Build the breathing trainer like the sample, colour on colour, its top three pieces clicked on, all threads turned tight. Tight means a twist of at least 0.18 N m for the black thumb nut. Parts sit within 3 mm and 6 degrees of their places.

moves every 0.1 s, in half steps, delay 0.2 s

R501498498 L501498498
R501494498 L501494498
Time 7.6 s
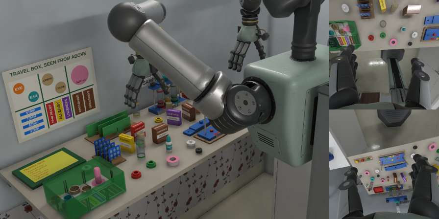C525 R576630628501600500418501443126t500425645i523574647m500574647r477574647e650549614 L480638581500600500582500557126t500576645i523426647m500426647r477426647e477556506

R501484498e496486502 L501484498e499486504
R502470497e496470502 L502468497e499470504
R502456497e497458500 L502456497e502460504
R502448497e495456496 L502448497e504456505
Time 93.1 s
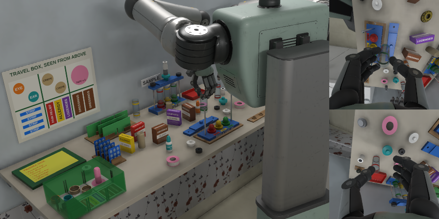C525 R561679722482598504457495410043t500469645i523529647m500530647r477529647e623582668 L541668650502600496430504571027t500520644i523484645m500476647r477484645e485567612

R482502514 L557526500
R494498501 L530528497
L512518497
hold
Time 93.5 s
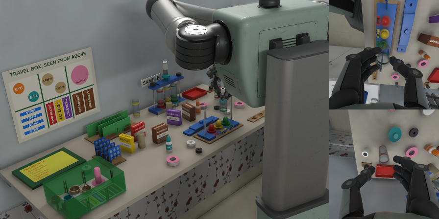C525 R557680728480598507449495414043t500469645i523529647m500530647r477529647e618585667 L555673651502600496432504573027t500521644i523485645m500476647r477484645e496572617

hold
R499498494500502500500
hold
hold
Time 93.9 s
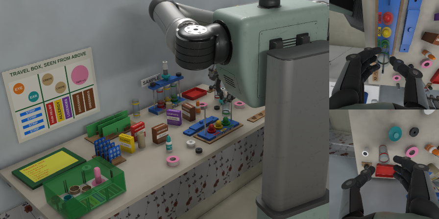C525 R557680728480598507449496414043t500469645i523529647m500530647r477529647e618585667 L556674651503600497432504573027t500521644i523485645m500476647r477484645e496572617

hold
hold
R498498496 L495498496
R496498495
R498496493 L495500496
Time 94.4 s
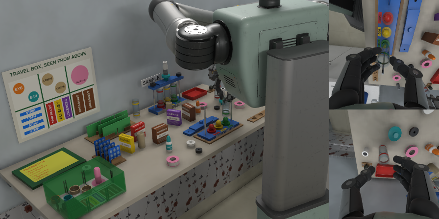C525 R557680728480598507448496415043t500469645i523529647m500530647r477529647e617585667 L555674651503600497432504573027t500521644i523485645m500476647r477484645e496572617

hold
hold
hold
Lt500494499m500513496r500501500
hold
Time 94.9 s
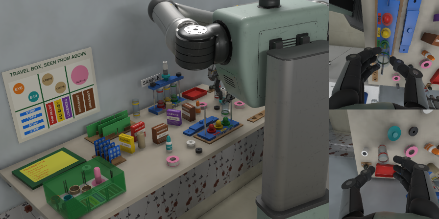C525 R556680727480598507448496415043t500469645i523529647m500530647r477529647e618585667 L555674651503600497432504573027t500521644i523485645m500476647r477484645e496573617

hold
hold
R499498494 Lt500492498i500501500
hold
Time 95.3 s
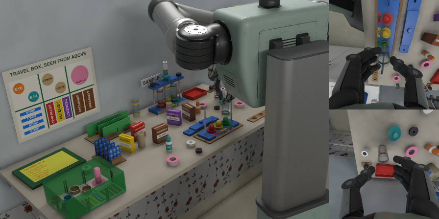C525 R557680727480598507448496415043t500469645i523529647m500530647r477529647e618585667 L555674651503600497432504573027t500522645i523485645m500477647r477485645e496573617

L498502496498502496500
L498508496496502495500
L498510496498500496500
L500510497
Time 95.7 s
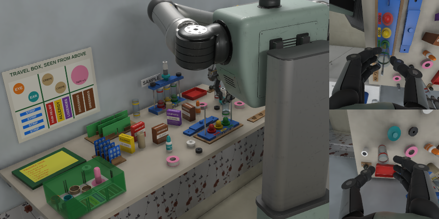C525 R556680727480598507448496415043t500469645i523529647m500530647r477529647e618585667 L555675651505600495432507573027t500521645i523486645m500477647r477485645e495574617

L500510497
L501508496
L499510494
L498510496
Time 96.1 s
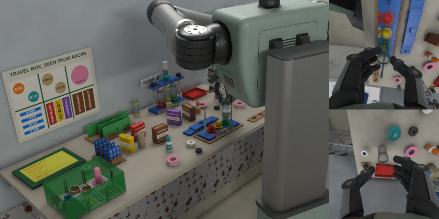C525 R556680727480598507448496415043t500469645i523529647m500530647r477529647e618585667 L555678651506600495432508573027t500521645i523486645m500477647r477485645e495575617

L498508496
L498506499
L498506499
L500504497
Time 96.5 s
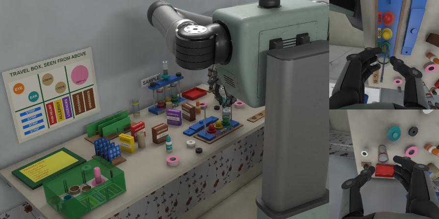C525 R556680727480598507448496415043t500469645i523529647m500530647r477529647e618585667 L555680651506600495432508573027t500521645i523486645m500477647r477485645e495577617

L498504496
L498506496
L500498497
hold
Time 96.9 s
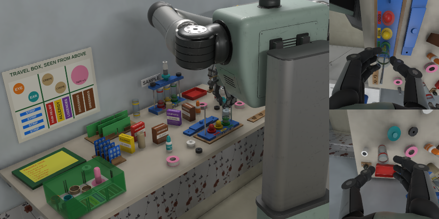C525 R557680727480598507448496415043t500469645i523529647m500530647r477529647e618585667 L555681651506600495432507573026t500521645i523486645m500477647r477485645e495577618

hold
L498498496
L498498496
hold
hold
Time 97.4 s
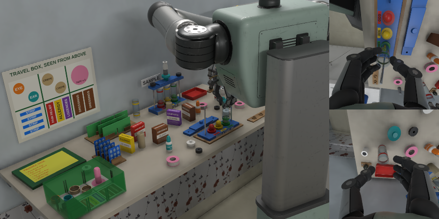C525 R556680727480598507448496415043t500469645i523529647m500530647r477529647e618585667 L555680651506600495432507573027t500521645i523486645m500477647r477485645e495577618

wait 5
L498496496
hold
L497496498
L496498499
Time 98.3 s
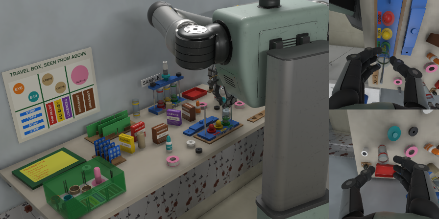C525 R556680727480598507448496415043t500469645i523529647m500530647r477529647e618585667 L555680651506600495432507573027t500521645i523486645m500477647r477485645e495577617

hold
hold
L500502497
L500506497
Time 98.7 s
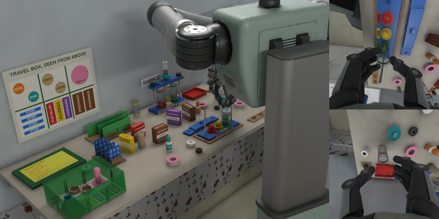C525 R556680727480598507448496415043t500469645i523529647m500530647r477529647e618585667 L554680651506600495432508573027t500521645i523486645m500477647r477485645e494577617

L500506497
L500504497
L498504496
L499504494
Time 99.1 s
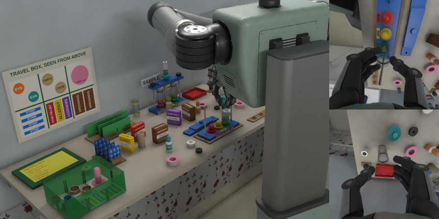C525 R556680727480598507448496415043t500469645i523529647m500530647r477529647e618585667 L554682651505600495432507573027t500521645i523486645m500477647r477485645e495578618

L501502496
hold
hold
hold
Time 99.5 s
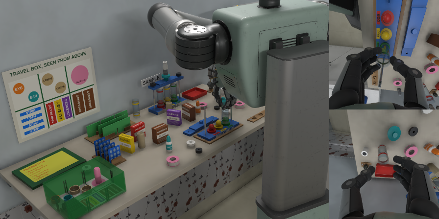C525 R556680727480598507448496415043t500469645i523529647m500530647r477529647e618585667 L554682651505600495432507573027t500521645i523486645m500477647r477485645e495578618

R502504497
R504510498 L498500496
R502520497
R500528497
R498530496
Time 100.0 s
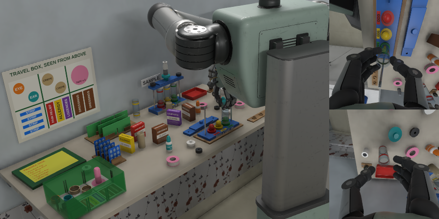C525 R557684727480598507448495415043t500469645i523529647m500530647r477529647e617587667 L554682651505600495432507573027t500521645i523486645m500477647r477485645e495578618

R498524496
R501520496
R501514496
hold
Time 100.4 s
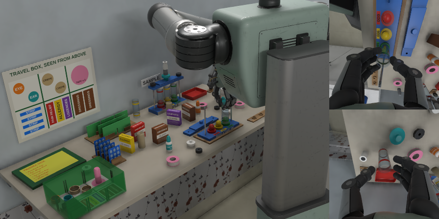C525 R557690727480598507448495415043t500469645i523529647m500530647r477529647e615591667 L554682651506600495432507573027t500521645i523486645m500477647r477485645e495578618

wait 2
Rt500504500i500496500m500496500r500496500 Lt500496499m500506498
Rt500507500i500493500m500493500r500493500 Lt500501500m500501500
Rt500510500i500490500m500490500r500490500 Li500499500m500499500r500499500
Rt500503500i500499500m500499500r500499500 Lt500501500
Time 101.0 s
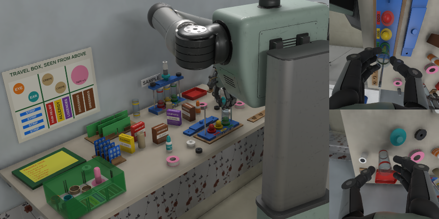C525 R557690727480598507448496415037t500472645i523526647m500527647r477526647e615591667 L554682651505600495432507573028t500521645i523486645m500476647r477485645e495578618

Rt500506498i500497499m500497499r500497499 Lt500501500i500498500m500499500r500498500
Rt500508497i500497499m500495498r500497499 Lt500502500i500498500r500498500
Rt500509497i500495499m500493498r500495499 Lt500506500i500494500m500496500r500494500
Rm500493498 Lt500508500i500488501m500492500r500489501
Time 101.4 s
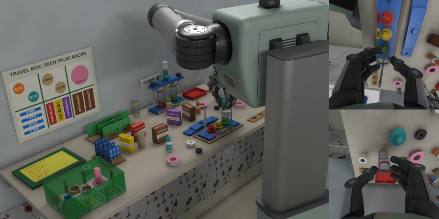C525 R557690727480598507448496415029t500477644i523521646m500524647r477521646e615591667 L554682651506600495432507573031t500523645i523484645m500474647r477484645e495578618

Ri500497499m500492498r500497499 Li500488501m500493499r500489501
Rm500491498 Lm500497499r500492501
Lm500501500r500495501
Lm500502500
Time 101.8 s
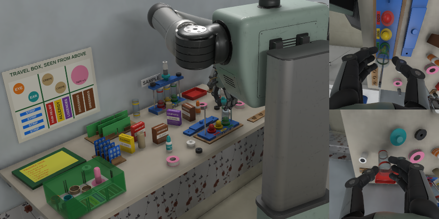C525 R557690727480598507448496415027t500479644i523518645m500524647r477518645e615591667 L554682651506600495432507573044t500529645i523474646m500468647r477474646e495578618

Lm500502500
L500494497i500499500
L500482497m500501500
L500468497
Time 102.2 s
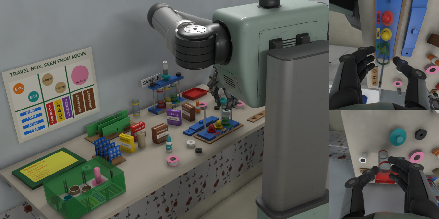C525 R557690727480598507448496415027t500479644i523517645m500524647r477517645e615591667 L554682651506600495432507573043t500531645i523471646m500470646r477471647e495578618

R499484492 L486448502499508502500
R499460487500498500500 L465424511498522503500
R495436469500488500500 L439426520495542506500
R490424436500476500500 L412454530495560511500
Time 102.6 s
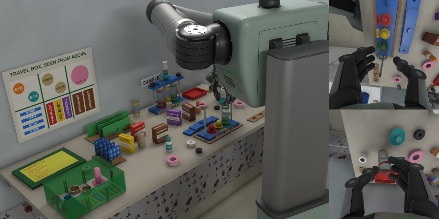C525 R557685726480598507450496414027t500479644i523517645m500524647r477517645e617589667 L549669653503600493442507581043t500531645i523471646m500470647r477471647e493570616

R485434408500464500500 L394474537496572512500
R481460390500456500500 L389480540498576513500e513456492
R478482380500452500500 L387482539499578514500e511458491
R477490375500448500500e511480498 L387482539503578517500e502462487
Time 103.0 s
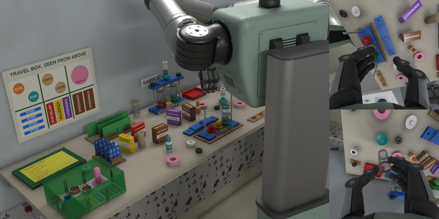C525 R554674709479598502472496404027t500479644i523517645m500524647r477517645e628580668 L529663661491599492484507598043t500531645i523471646m500470647r477471647e494559614

R476492374500448500500 L387482536504578515500e482476484
R474492372498450499500 L387480536505578514500e454492479
R476494374498450499500 L388482535509578511500e428508473
R476494374500448500500 L385484535511580513500e423504464
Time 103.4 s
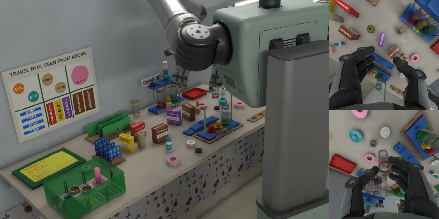C525 R549672682479598494510496401027t500479644i523517645m500524647r477517645e631576668 L505659670479598503541506591043t500531645i523471646m500470647r477471647e489553610

R475492378500450500500 L388484535512578511500e420508457
R477492375498450499500 L387480536511578508500e412518448
R480496381498454499500 L387480536512578507500e408530440
R480502394500458500500 L387480536515578503500e414532435
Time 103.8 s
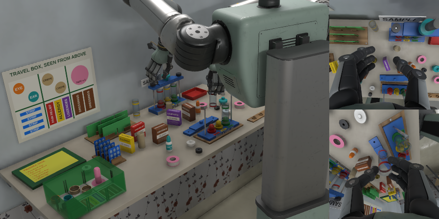C525 R543671651484598486551496414027t500479644i523517645m500524647r477517645e624573667 L477655681481595526589505546043t500531645i523471646m500470647r477471647e470555600

R484512417500466500500 L399500530513568502500e438534453
R492526447500478500500t500506499m500490497 L424530524510552503500
R500526473497490500500 L455556517508534503500
R504512491 L487570508504516501500
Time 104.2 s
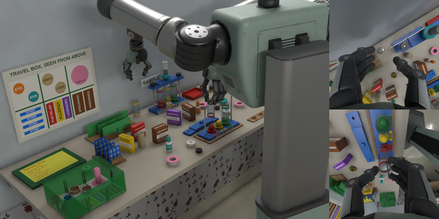C525 R539674636488598484568496427027t500479644i523517645m500524647r477517645e614574666 L457657687494592539600504506043t500531645i523471646m500470647r477471647e456562589

L504572501
L507564498
L502554497
L502540497
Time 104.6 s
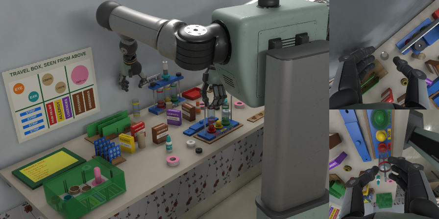C525 R539675635488598482569495428027t500479644i523517645m500524647r477517645e614576667 L456672689497591541600504499043t500531645i523471646m500470647r477471647e455571591

L502524497
hold
hold
hold
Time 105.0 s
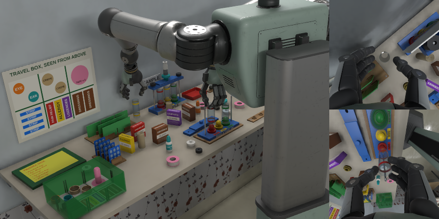C525 R539675635488598482569495428027t500479644i523517645m500524647r477517645e614576667 L455679688497591541600504499043t500531645i523471646m500470647r477471647e455575592

hold
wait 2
R504500501 L506498499
hold
R503498500
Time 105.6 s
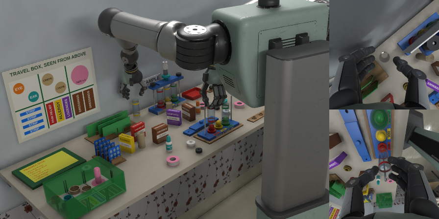C525 R539675635488598482569495428027t500479644i523517645m500524647r477517645e614576667 L456679689497591541600504499043t500531645i523471646m500470647r477471647e455575592

hold
hold
hold
hold
hold
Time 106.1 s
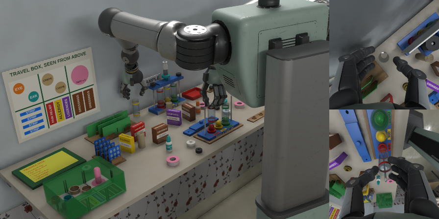C525 R540675635488598482569495428027t500479644i523517645m500524647r477517645e614576667 L456679689497591541600504499043t500531645i523471646m500470647r477471647e455575593

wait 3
R503502500
R504508501
R504510501
R503510500
R503510500
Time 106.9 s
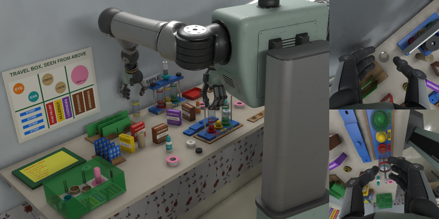C525 R540677636488598482569495428027t500479644i523517645m500524647r477517645e614577667 L456679689497591541600504499043t500531645i523471646m500470647r477471647e455575592

R501510498
R502510497
R502508497
R501508498
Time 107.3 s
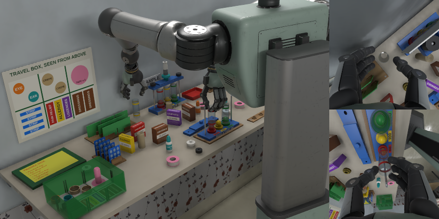C525 R540680635488598482569495428027t500479644i523517645m500524647r477517645e614578667 L456679689497591541600504499043t500531645i523471646m500470647r477471647e455575592

R501508498
R502506497
R503506500
R503506500
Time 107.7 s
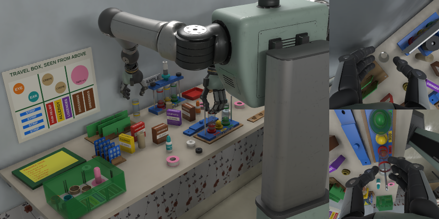C525 R540682635488598482569495428027t500479644i523517645m500524647r477517645e613580667 L456679689497591541600504499043t500531645i523471646m500470647r477471647e455575592

R503506500
R501504498
R502504497
hold
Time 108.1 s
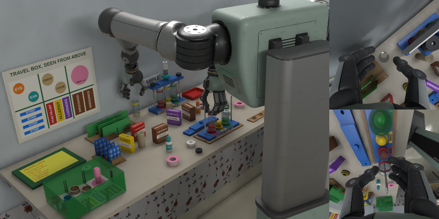C525 R540683636488598482569495428027t500479644i523517645m500524647r477517645e613581667 L456679689497591541600504499043t500531645i523471646m500470647r477471647e455575592

hold
hold
R503500500 L503502500
L503510500
L502522497
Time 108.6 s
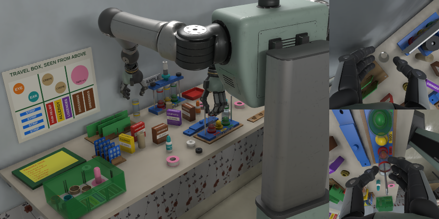C525 R540684635488598482569495428027t500479644i523517645m500524647r477517645e613581667 L456679689497591541600504499043t500531645i523471646m500470647r477471647e455575593

L502528497
L501528498
L501526498
L502522497
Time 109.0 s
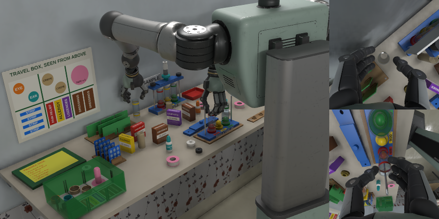C525 R540684635488598482569495428027t500479644i523517645m500524647r477517645e613581667 L456685689497591541600504499043t500531645i523471646m500470647r477471647e456579594

L504514498
hold
hold
hold
